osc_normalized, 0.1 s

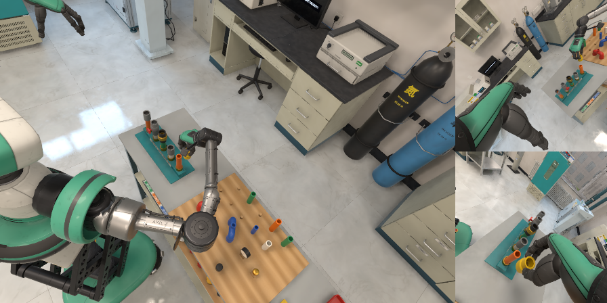R 411 -340 217, 0 0 -100, 51 86 0, 20, tips 15 28 125, 24 63 126, 6 64 125, -10 42 56, -22 41 51. L 480 133 565, 0 0 -100, -62 78 0, 96, tips 15 12 123, 21 -106 124, 4 -106 125, -13 -107 122, -28 -104 102. Base. Camera -155 -541 1111, 57 4 -82, 27 -95 15

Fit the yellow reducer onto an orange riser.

[0.009, 0.062, -0.023, -0.001, -0.005, 0.026, 0.89, 0.000, 0.000, 0.000, 0.000, 0.000, 0.000, 0.000, 0.000, 0.000, 0.000, 0.000, 0.000, 0.000, 0.000, 0.000, 0.000, 0.000, 0.000, 0.000, 0.000, 0.000, -1.00, 0.000, 0.000, 0.000, 0.000, 0.000, 0.000, 0.000, 0.000, 0.000, 0.000, 0.000, 0.000, 0.000, 0.000, 0.000, 0.000, 0.000, 0.000]
